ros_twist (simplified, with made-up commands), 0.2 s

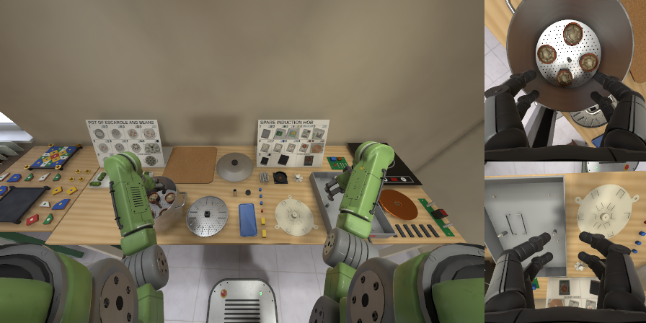R 455 -412 202, 0 0 -100, 0 100 0, 43, tips 18 -30 146, 18 30 146, -18 30 146, -18 -30 146. L 447 400 187, 8 12 -99, 81 -59 0, 88, tips 18 52 145, 18 -52 146, -18 -52 146, -18 53 145. Base. Head 0 49. Camera 111 0 826, 65 0 -76, 0 -100 0

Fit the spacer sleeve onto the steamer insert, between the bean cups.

right_twist: {linear: {x: 0.000, y: 0.000, z: 0.000}, angular: {x: 0.00, y: 0.00, z: 0.00}}
right_gripper: {position: 0.044}
right_thumb: {thumb_x: 0.000, thumb_y: 0.000, thumb_z: 0.000}
right_index: {index_x: 0.000, index_y: 0.000, index_z: 0.000}
right_middle: {middle_x: 0.000, middle_y: 0.000, middle_z: 0.000}
right_ring: {ring_x: 0.000, ring_y: 0.000, ring_z: 0.000}
left_twist: {linear: {x: 0.000, y: 0.000, z: 0.000}, angular: {x: 0.00, y: 0.00, z: 0.00}}
left_gripper: {position: 0.126}
left_thumb: {thumb_x: 0.000, thumb_y: 0.047, thumb_z: 0.000}
left_index: {index_x: 0.000, index_y: -0.044, index_z: -0.003}
left_middle: {middle_x: 0.000, middle_y: -0.044, middle_z: -0.003}
left_ring: {ring_x: 0.000, ring_y: 0.043, ring_z: -0.003}
cmd_vel: {linear: {x: 0.000, y: 0.000}, angular: {z: 0.00}}
head: {pan: 0.00, tilt: 0.00}
